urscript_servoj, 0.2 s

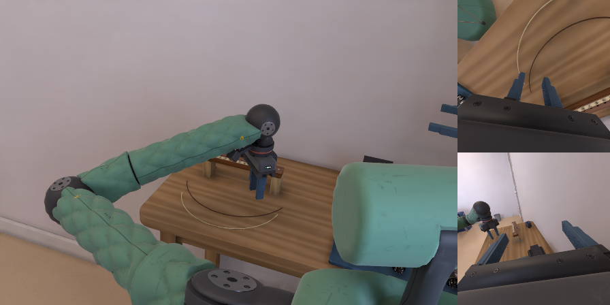R joints 71 43 -50 101 -61 39 -41, 843 -73 312, 27 96 -7, 96 -26 12, 110. L joints 67 64 -52 122 -90 108 4, 634 347 86, 1 -2 -100, 77 63 0, 36. Torso joints 468. Camera -387 105 780, 83 27 -49, 34 -94 7
servoj([1.2361, 0.7577, -0.8754, 1.7703, -1.0575, 0.6848, -0.7174]) # right
rq_move(0) # right
servoj([1.1689, 1.1165, -0.9152, 2.1354, -1.5706, 1.8816, 0.0773]) # left
rq_move(172) # left
set_torso([0.468])

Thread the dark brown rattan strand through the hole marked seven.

servoj([1.2351, 0.7588, -0.8752, 1.7713, -1.0575, 0.6842, -0.7179]) # right
servoj([1.1948, 1.1256, -0.9857, 2.1378, -1.5821, 1.8504, 0.0746]) # left
